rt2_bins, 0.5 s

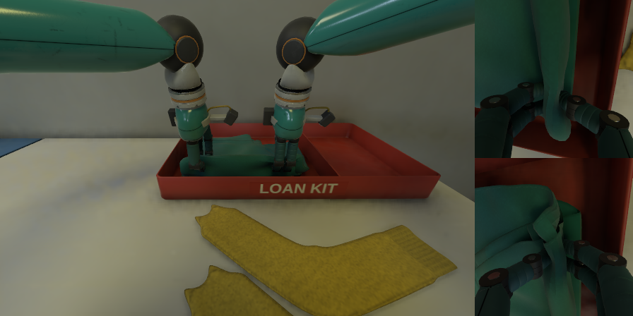R 587 -96 858, 25 -1 -97, -97 4 -25, 3, tips 0 -9 142, 12 11 145, -12 12 145. L 579 79 859, 24 -3 -97, -97 6 -24, 3, tips 0 10 143, 12 -11 144, -12 -9 144. Base. Head 0 28. Camera 199 0 1073, 88 0 -47, 0 -100 0

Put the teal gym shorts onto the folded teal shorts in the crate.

0 130 127 129 128 128 128 217 128 99 143 128 152 138 128 152 138 130 128 129 128 128 128 218 128 157 143 128 105 138 128 105 138 128 128 128 128 128
